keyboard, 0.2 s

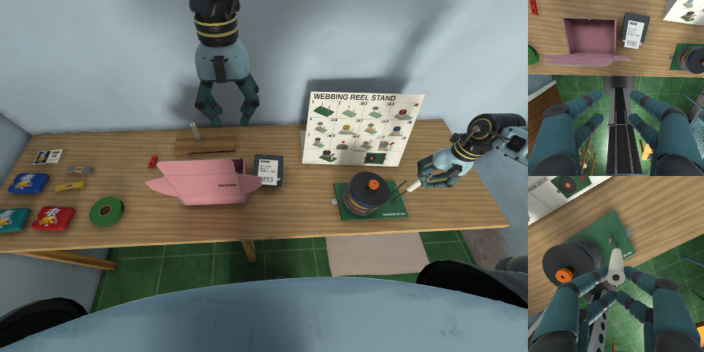R 502 579 316, -3 100 -4, 90 1 -43, 14, tips 19 -15 131, 19 16 131, -19 6 128, -19 -5 128. L -66 307 317, 1 99 -12, 100 0 6, 36, tips 18 26 131, 19 -26 131, -19 -26 131, -19 26 131. Base. Camera 1603, 0 87 50, 100 0 0

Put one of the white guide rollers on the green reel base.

R> f15 s1 x14
